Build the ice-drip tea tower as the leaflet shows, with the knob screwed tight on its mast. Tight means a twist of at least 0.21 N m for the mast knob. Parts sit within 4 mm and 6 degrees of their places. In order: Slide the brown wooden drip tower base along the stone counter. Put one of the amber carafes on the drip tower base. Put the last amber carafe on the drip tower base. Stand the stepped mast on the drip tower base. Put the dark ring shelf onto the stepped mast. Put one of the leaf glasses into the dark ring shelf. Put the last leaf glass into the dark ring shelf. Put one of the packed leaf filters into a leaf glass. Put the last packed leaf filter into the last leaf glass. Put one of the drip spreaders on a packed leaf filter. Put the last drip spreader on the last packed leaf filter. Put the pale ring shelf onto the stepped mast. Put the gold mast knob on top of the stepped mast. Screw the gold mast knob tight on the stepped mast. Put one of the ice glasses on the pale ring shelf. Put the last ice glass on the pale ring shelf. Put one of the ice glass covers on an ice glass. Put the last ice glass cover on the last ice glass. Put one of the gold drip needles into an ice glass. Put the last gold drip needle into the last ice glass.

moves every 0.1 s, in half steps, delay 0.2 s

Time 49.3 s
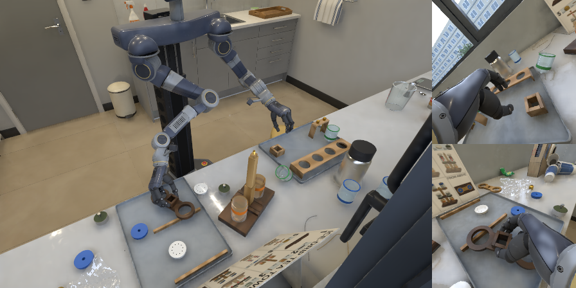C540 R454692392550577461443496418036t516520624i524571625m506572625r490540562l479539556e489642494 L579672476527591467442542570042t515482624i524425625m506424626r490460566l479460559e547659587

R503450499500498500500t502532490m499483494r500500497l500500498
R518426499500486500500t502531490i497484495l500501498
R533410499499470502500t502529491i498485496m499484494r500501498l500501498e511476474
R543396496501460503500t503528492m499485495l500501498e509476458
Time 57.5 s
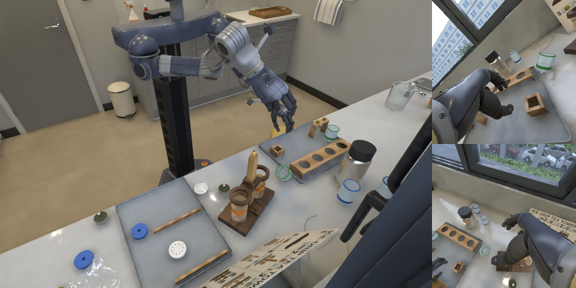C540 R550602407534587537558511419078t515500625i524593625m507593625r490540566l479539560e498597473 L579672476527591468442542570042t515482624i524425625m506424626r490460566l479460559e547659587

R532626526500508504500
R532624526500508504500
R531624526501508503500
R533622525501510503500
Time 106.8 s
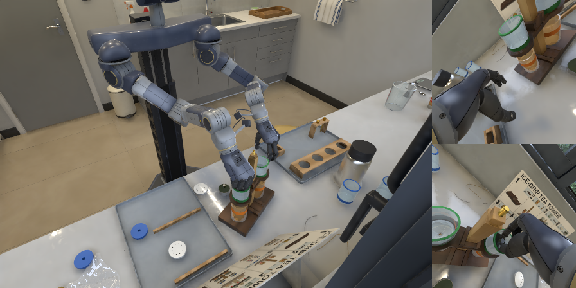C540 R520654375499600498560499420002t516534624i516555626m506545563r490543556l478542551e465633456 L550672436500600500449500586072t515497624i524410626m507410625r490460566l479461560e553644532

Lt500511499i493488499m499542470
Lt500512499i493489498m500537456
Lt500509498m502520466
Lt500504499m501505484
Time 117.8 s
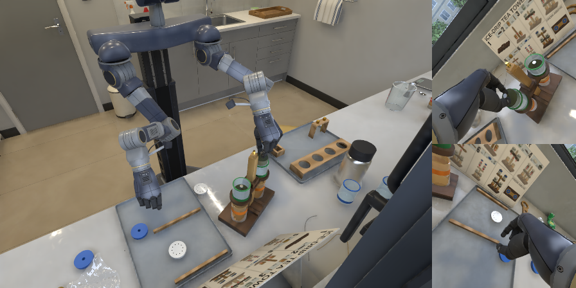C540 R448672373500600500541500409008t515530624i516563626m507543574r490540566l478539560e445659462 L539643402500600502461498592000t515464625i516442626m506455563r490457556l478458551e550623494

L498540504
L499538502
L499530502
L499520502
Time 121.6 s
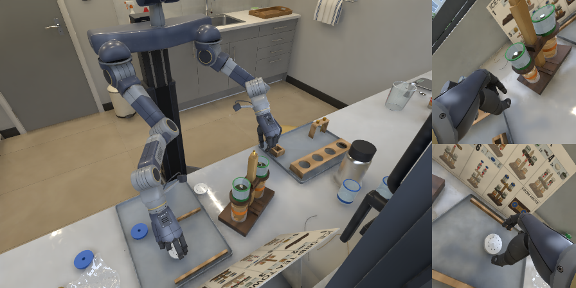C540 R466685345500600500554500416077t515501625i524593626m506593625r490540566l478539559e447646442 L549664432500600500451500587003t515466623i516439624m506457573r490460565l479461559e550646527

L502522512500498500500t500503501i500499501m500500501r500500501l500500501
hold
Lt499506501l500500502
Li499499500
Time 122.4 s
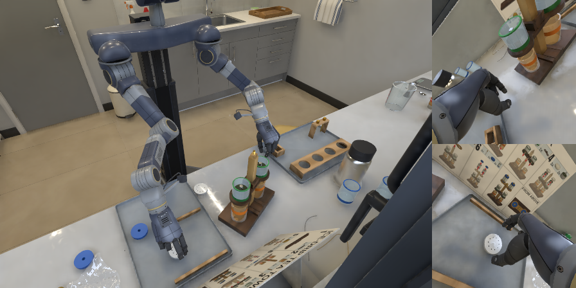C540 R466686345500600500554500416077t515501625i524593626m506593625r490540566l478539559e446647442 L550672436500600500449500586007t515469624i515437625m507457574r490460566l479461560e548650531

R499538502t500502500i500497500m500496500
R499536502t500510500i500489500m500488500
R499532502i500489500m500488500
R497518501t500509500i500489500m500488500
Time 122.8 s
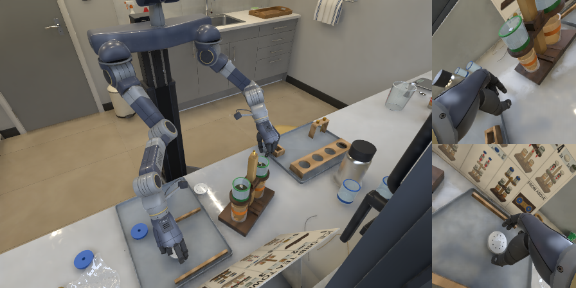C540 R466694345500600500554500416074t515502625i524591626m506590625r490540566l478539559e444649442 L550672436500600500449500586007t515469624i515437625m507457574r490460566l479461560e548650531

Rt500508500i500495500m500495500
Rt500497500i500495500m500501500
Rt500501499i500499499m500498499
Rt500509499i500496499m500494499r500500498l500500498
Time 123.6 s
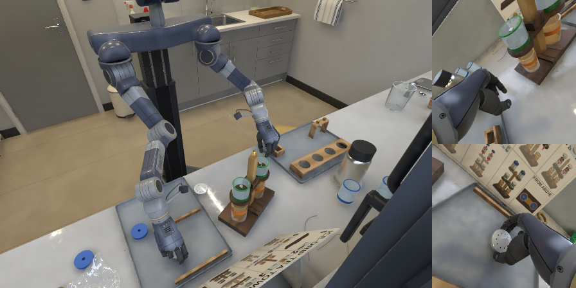C540 R465698345500600500553500416053t515511624i524579625m506579625r490540564l479539557e444650442 L550672436500600500449500586007t515469624i515437625m507457574r490460566l479461560e548650531

R499484502r500500497l500500498
R501466503t501518498r500500497l500500498
R517440511500498500500
R536416523r500501498l500501498e532476507
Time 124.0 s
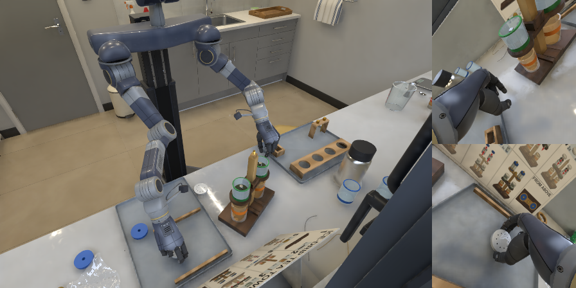C540 R466695345500600500553500415052t516511624i524578625m507578625r490540560l479540554e444649442 L550672436500600500449500586007t515469624i515437625m507457574r490460566l479461560e548650531

R548396531502496501500e540466508
R553386533502496501500e538460503
R555384534500496500500t500519498r499501498l500501499e537456500
R557384534500496500500e537450500
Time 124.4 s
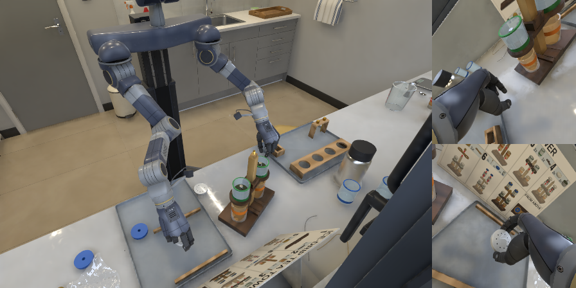C540 R474676350500600500555500417052t516511624i524578625m507578625r490541558l479541552e452643444 L550672436500600500449500586007t515469624i515437625m507457574r490460566l479461560e548650531

R560390538502494501500e537446500
R569398542r500502499
R585422550503496499500
R599446558501494498500
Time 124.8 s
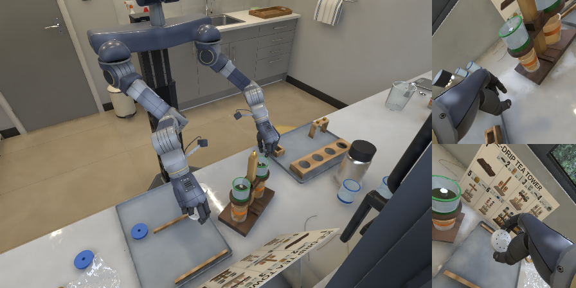C540 R488652357500600500558501419052t515511624i524578625m507578625r490542556l478542551e460632445 L550672436500600500449500586007t515469624i515437625m507457574r490460566l479461560e548650531

R604476562500494500500
R598500560500496500500
R578510547e517488527
R552510532500498500500
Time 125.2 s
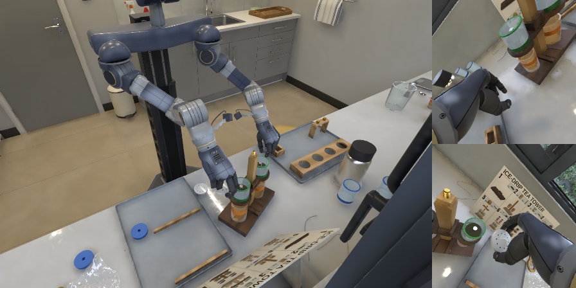C540 R510643370499600501561501421052t515511624i524578625m507578625r490543556l478542551e466627451 L550672436500600500449500586007t515469624i515437625m507457574r490460566l479461560e548650531

R525506517
hold
R496498500501500498500
hold
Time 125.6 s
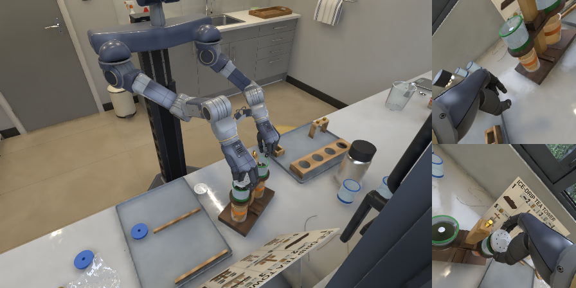C540 R520645375499600501562501421052t515511624i524578625m507578625r490543556l478542551e467626454 L550672436500600500449500586007t515469624i515437625m507457574r490460566l479461560e548650531

hold
hold
R496498500
R494498500
hold
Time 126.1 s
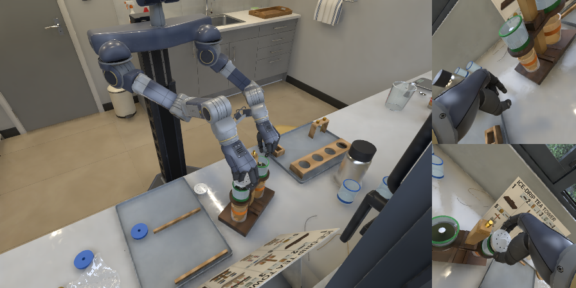C540 R520645375499600501562501421052t515511624i524578625m507578625r490543556l478542551e467626454 L550672436500600500449500586007t515469624i515437625m507457574r490460566l479461560e548650531

hold
hold
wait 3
R497508501
R496520500498500499500t502519498
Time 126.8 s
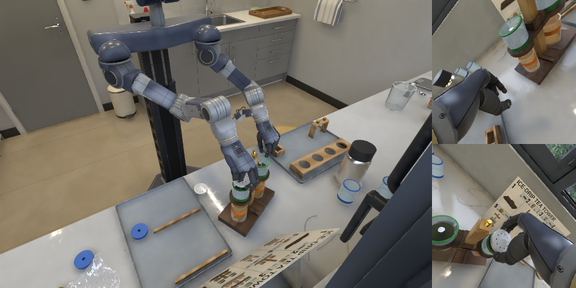C540 R520645375499600501562501421052t515511624i524578625m507578625r490543556l478542551e467626454 L550672436500600500449500586007t515469624i515437625m507457574r490460566l479461560e548650531

R496524500
R497520501
R497510501
hold
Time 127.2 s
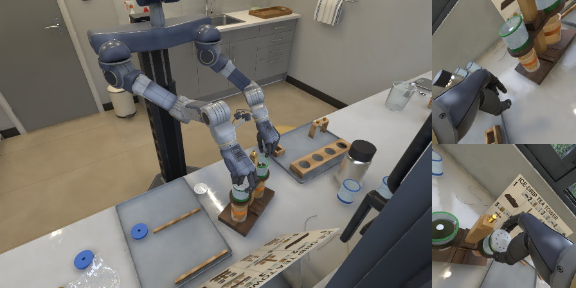C540 R520649375500600501562501421052t516511624i524578625m507577625r490543556l478542551e466629455 L550672436500600500449500586007t515469624i515437625m507457574r490460566l479461560e548650531

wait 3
R497500501
hold
hold
Rt500509500i500496500m500495499
R497500501500498500500t501500500i500499500m500499500
Rt500499500i500502500m500502500
Rt500498500i500503500m500503500
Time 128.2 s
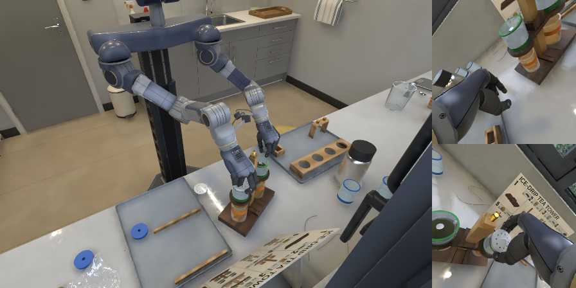C540 R520650375500600501562501422054t516509625i524578625m507578625r490543556l478542551e466629455 L550672436500600500449500586007t515469624i515437625m507457574r490460566l479461560e548650531

Rt500497500i500504500m500504500
R497494501t500493500i500509500m500509500r500499502l500499501
R497470501t499494500i500509500m500510500r500496503l500500503
R489450500t499498500r500499505l500499504
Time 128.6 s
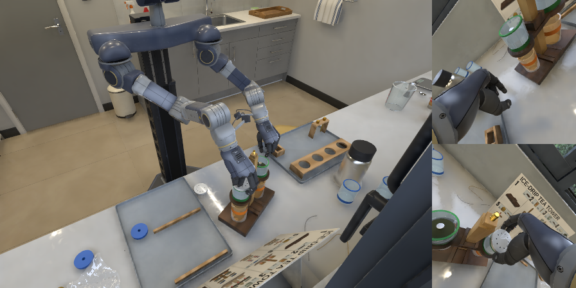C540 R520650375500600501563501422064t516505625i524584625m507583625r490543556l478541551e466629455 L550672436500600500449500586007t515469624i515437625m507457574r490460566l479461560e548650531

R456462497494504498500r500499503l501497504
R420490491489510495500r500501505l501498504
R392510488488512493500l501499504
R381518485488514493500r500501503e474562522
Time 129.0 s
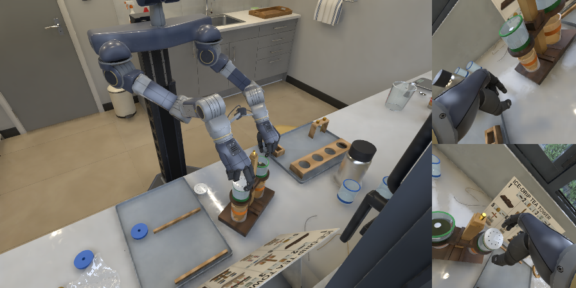C540 R511643374501600496560496420072t515503625i524590625m507590625r490541562l479539557e465632456 L550672436500600500449500586007t515469624i515437625m507457574r490460566l479461560e548650531

R379526484486514492500r500500502e469560522 L497498501
R381534485486514492500
R382540486486514492500r500499501
R384546487485514494500r500499501
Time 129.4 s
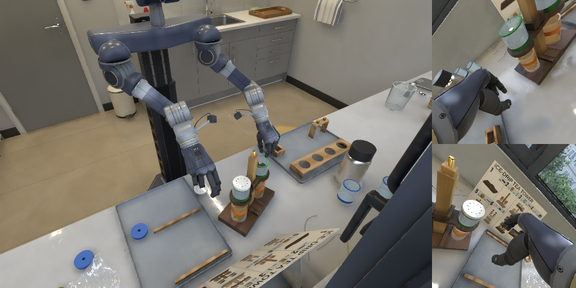C540 R486649370507599485550484415072t515503625i524590625m507591625r490541565l479539559e458646461 L550672436500600500449500586007t515469624i515437625m507457574r490460566l479461560e548650531

R386548488487514495500
R387548486488512493500e444552520
R387550486486512492500e441548523
R389550486486514492500e435548525
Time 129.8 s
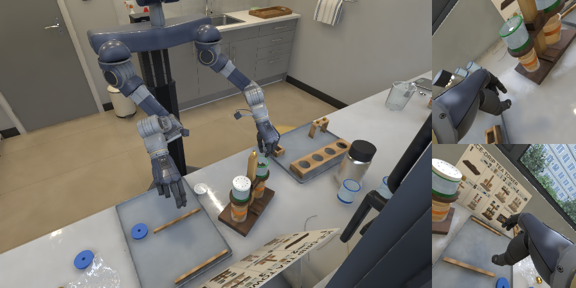C540 R461659367510596474541472413072t515503625i524590625m507591625r490540566l479539559e446660466 L550672436500600500449500586007t515469624i515437625m507457574r490460566l479461560e548650531

R392548488486514492500e434542524
R399544488488512493500
R421534491492510494500
R448522496493506497500
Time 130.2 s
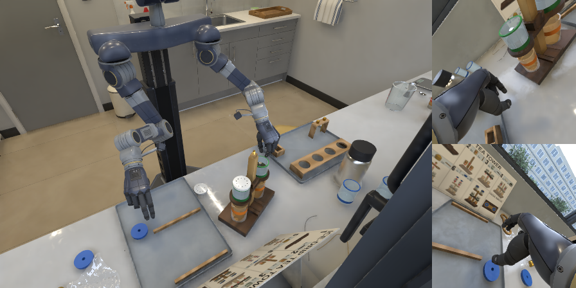C540 R438669364512592463530461413072t515503625i524590625m507591625r490540566l479539559e431669472 L550672436500600500449500586007t515469624i515437625m507457574r490460566l479461560e548650531

R473512497
hold
hold
hold
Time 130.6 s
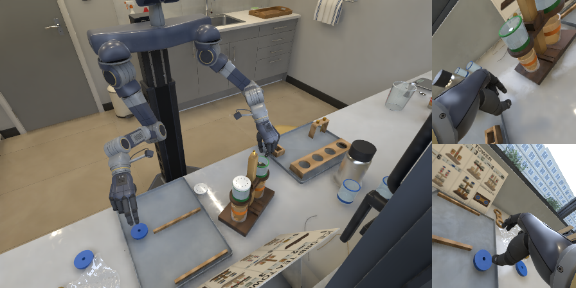C540 R430672363512591460527458414072t515503625i524590625m507591625r490540566l479539559e426671473 L550672436500600500449500586007t515469624i515437625m507457574r490460566l479461560e548650531

hold
hold
R501498503
hold
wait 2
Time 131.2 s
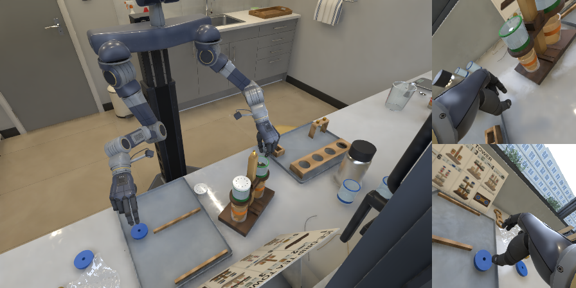C540 R431672363512591460527458414072t515503625i524590625m507591625r490540566l479539559e426671474 L550672436500600500449500586007t515469624i515437625m507457574r490460566l479461560e548650531

B502497504
B507489517
B514477535
B520467550
B525461558
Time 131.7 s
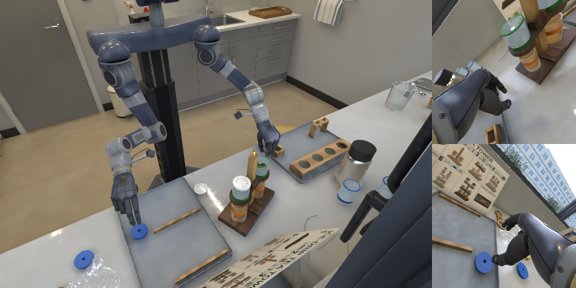C540 R435672361514590460530457415072t515503625i524590625m507591625r490540566l479539559e427671468 L552672438500600500446500584007t515469624i515437625m507457574r490460566l479461560e545650532

B526460561
B525462559
B521468550
B515477536
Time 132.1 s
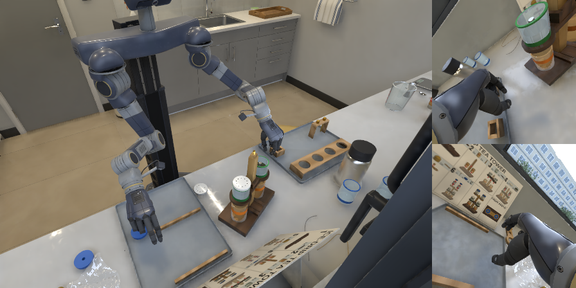C540 R456673343521591464545458421072t515503625i524590625m507591625r490540566l479539559e429671448 L557672440500600501432500574007t515469624i515437625m507457574r490460566l479461560e534650533

B507489518
hold
hold
R500496504
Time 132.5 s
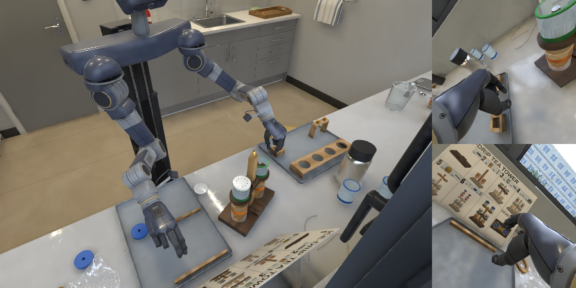C540 R468673337524591466552458426072t515503625i524590625m507591625r490540566l479539559e431671441 L560672442500600501426500567007t515469624i515437625m507457574r490460566l479461560e530650533

hold
hold
hold
hold
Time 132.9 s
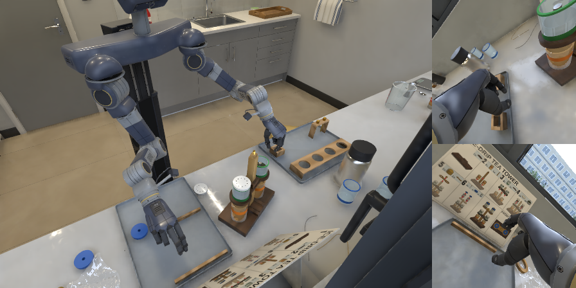C540 R468672338524591465552458426072t515503625i524590625m507591625r490540566l479539559e431671442 L560672443500600500426500567007t515469624i515437625m507457574r490460566l479461560e530650533

hold
hold
hold
Lt500502501i500497501m500500502
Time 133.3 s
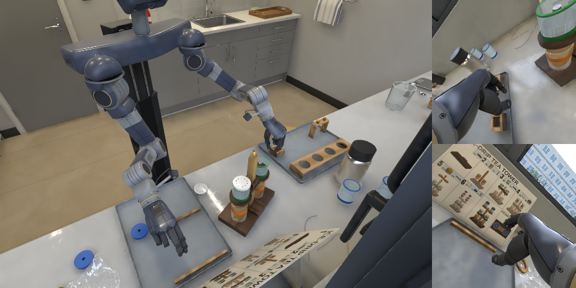C540 R468672338524591465552458426072t515503625i524590625m507591625r490540566l479539559e431671442 L560672443500600500426500567007t515469624i515437625m507457574r490460566l479461560e530650533

Lt500513502i500488502m499501512
Lt500523502i502473502m498485536
Lt500535499i506470500m497451546
Lt501527498i507474497m499441534
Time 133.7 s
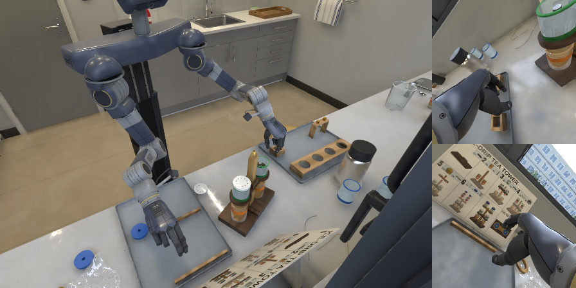C540 R468672337524591465552458426072t515503625i524590625m507591625r490540566l479539559e431671442 L560672443500600500426500567028t515482626i515422628m505456592r490460566l479461560e530650533

Li506484496m502456511
Lt500508498
Lm502493499
hold
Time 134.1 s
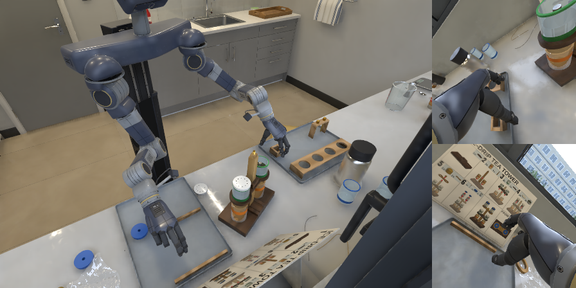C540 R468672337524591465552458426072t515503625i524590625m507591625r490540566l479539559e431671442 L560672443500600500426500567096t515509624i523398625m506397625r490460566l479461560e530650533

Lt500498501i501499500m500502501
R497500501 L478498495500504500500t500489501i501508500m500512500
R496500500 L452500486500508500500t500489501
L419502475500514500500t500496501i500499500m500499500
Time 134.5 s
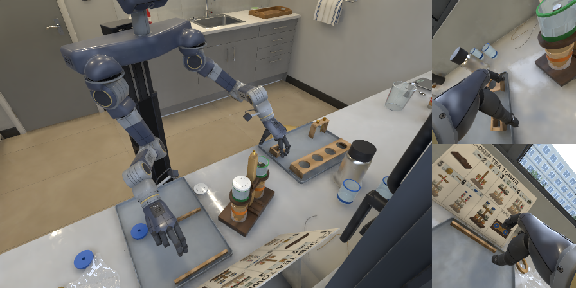C540 R468672338524591465552458426072t515503625i524590625m507591625r490540566l479539559e431671442 L559672442500600500427500568093t515508624i524401626m506399626r490460566l479461560e530650532

R496500500 L393504465500520500500t500503500i500497499m500501500e493512475
L379510457500524500500t500502500i500502499m500503500e494512467
L375516451500524500500i500502499e493512458
L378522450500522500500t500498499i500503500e493512449
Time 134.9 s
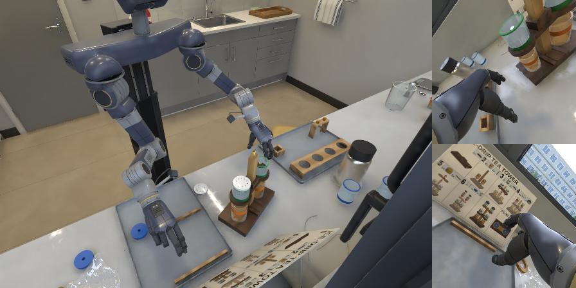C540 R468673337524591465552458426072t515503625i524590625m507591625r490540566l479539559e431671442 L537673435500600500437500578085t515504625i524404626m506404625r490460566l479461560e528653528

L381526448500522500500t500497500e491510442
L380528444499524502500t500498500i500501500e489508437
L380528444499524502500t500496501i500503500m500503500r500500499l500500499e485506431
L384528446500524500500t499500500i500499500m500500499r499500500l501500500e481504430
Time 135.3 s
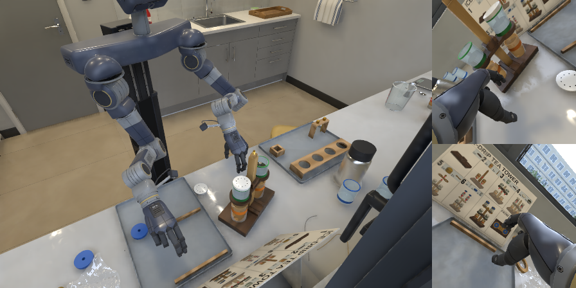C540 R468673337524591465552458426072t515503625i524590625m507591625r490540566l479539559e431671442 L511679423500600500452500588080t515502625i524406626m506406625r490460566l479461560e526655515

L390526448500522500500t500497500i500502500m500502500e480500429
L409520458497518501500t500502499i500499500m500499500r500500501e481498440
L434516471497514501500t500498500i500502500m500502500r500500499
L463508485t500501500i500499500m500499500r501500500
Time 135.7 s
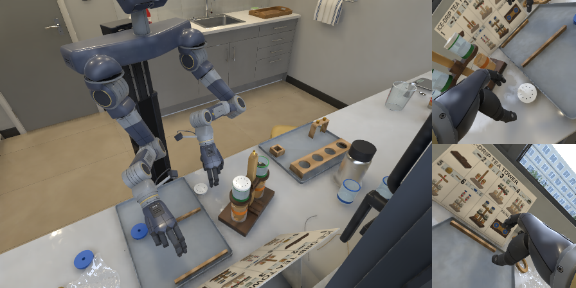C540 R468673337524591465552458426072t515503625i524590625m507591625r490540566l479539559e431671442 L487685412500600501467500594077t515499625i524408625m506408625r490460566l479461560e521656500

L486500496
R498498504500502500500 L497498501500500500500
Lr499500500
R499498502 L501500503
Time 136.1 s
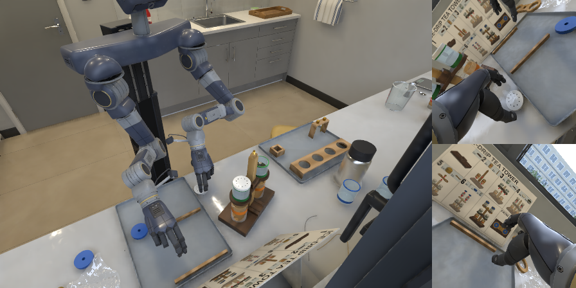C540 R468673337524591465551458425072t515503625i524590625m507591625r490540566l479539559e431671442 L482686410500600500470500595078t515500625i524407625m506407625r491460566l479461560e520656496

Lt500499500
L501512503
L501528503
L501536503
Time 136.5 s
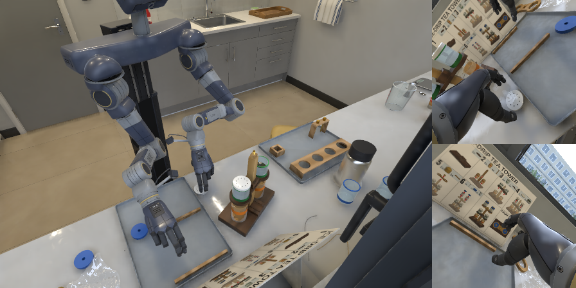C540 R468673337524591465551458425072t515503625i524590625m507591625r490540566l479539559e431671442 L482687410500600500470500595078t515500625i524407625m506407625r490460566l479461560e520656497

L499536502i500501500m500502500
L499536502t500492500i500510500m500510500
L499534502t500490500i500512500m500512500e497506512
L499524502t500490500i500511500m500512500
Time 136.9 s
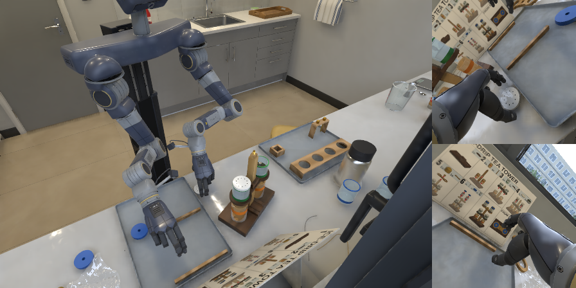C540 R468673337524591465551458425072t515503625i524590625m507591625r490540566l479539559e431671442 L483695410500600500470500595072t515497625i524410626m506411625r490460566l479461560e517659500

L499508502t500491500i500505500m500505500
Lt500492500i500505500m500505500
Lt500499500i500502500m500502500
Lt500493499i499505499m500506499r500500498l500500498
Lt501485498i499508499m500508498r500500497l500500497
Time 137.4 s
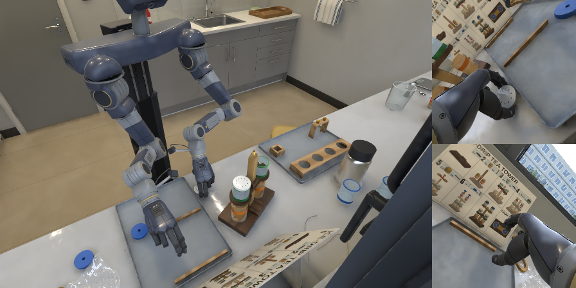C540 R468673337524591465551458425072t515503625i524590625m507591625r490540566l479539559e431671442 L483698410500600500470500595053t515489625i524421625m506421625r490460565l479461559e517659501

Lt501483498m500508498r500500497
Lt501481498i499510499m500510498r500500497l501500497
Lr500500497
L499488502r500500497l501499498
L499474502r500499497l500500498
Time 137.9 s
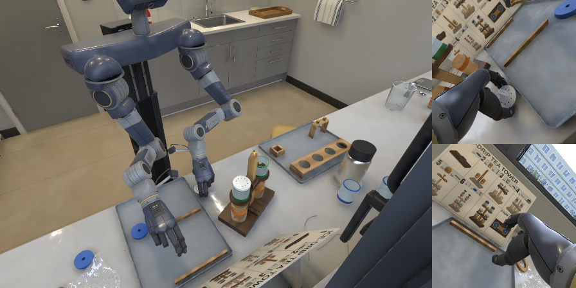C540 R468673337524591465551458425072t515503625i524590625m507591625r490540566l479539559e431671442 L483698410500600500470500595052t515488625i524422625m506422625r490460561l479461555e517659501

L513458499500498500500
L534444497500494500500i499509499r500499497l500500498
L548436494500492500500e528474490
L552434494500492500500e531470489
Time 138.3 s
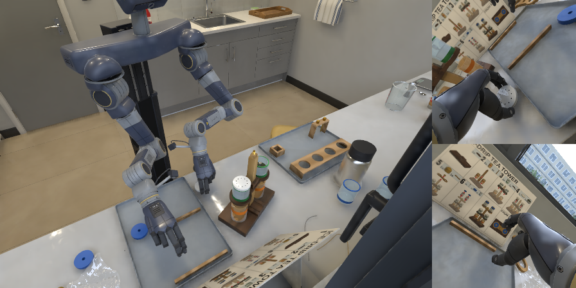C540 R468673337524591465551458425072t515503625i524590625m507591625r490540566l479539559e431671442 L486690410500600500468500595052t515489625i524422625m506422625r490459558l479460553e519657499

L545444495500492500500r500499499l500499499e524474490
L531458498500494500500e516480492
L518474499500496500500
Lr499498499l500499499
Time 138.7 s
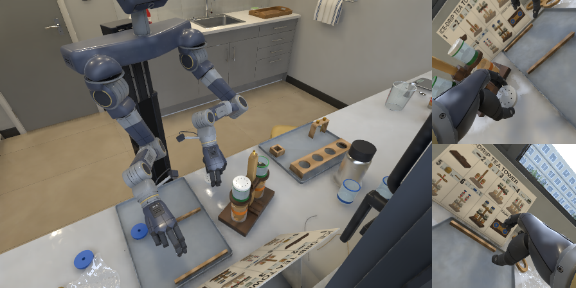C540 R468673337524591465551458425072t515503625i524590625m507591625r490540566l479539559e431671442 L496678408500600500462500593052t515489625i524422625m506422625r490458556l478459551e525651497

hold
hold
hold
B500501500
hold
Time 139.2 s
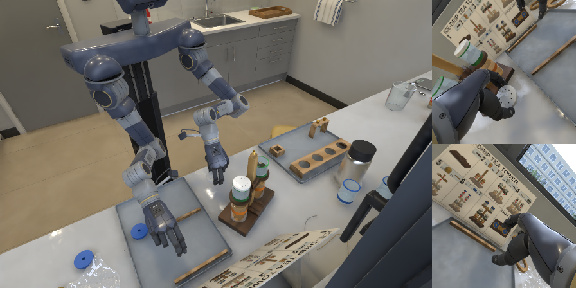C540 R468673337524591465551458425072t515503625i524590625m507591625r490540566l479539559e431671442 L497677408500600500462500592052t515489625i524422625m506422625r490457556l478458551e525651497

hold
hold
hold
L511472509
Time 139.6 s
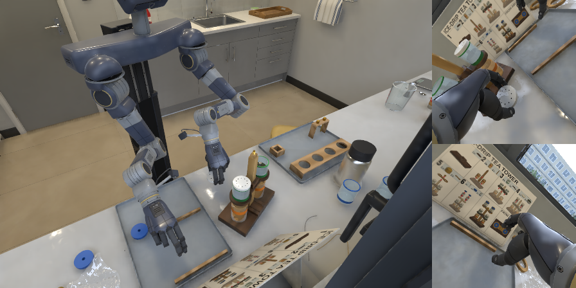C540 R468672338524591465551458425072t515503625i524590625m507591625r490540566l479539559e431671442 L497677408500600500462500592052t515489625i524422625m506422625r489457556l478458551e525651497

L525442517
L542414524
L555394529e540452502
L563384530e545442501
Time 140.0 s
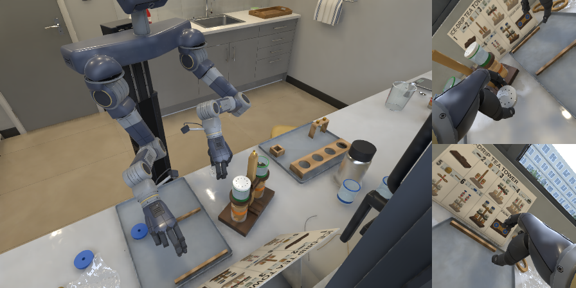C540 R468673338524591465551458425072t515503625i524590625m507591625r490540566l479539559e431671442 L502666411500600500462500592052t515489625i524422625m506422625r489457556l478458551e529647497

L571388527e542440504
L587408519
L604434504
L604476469
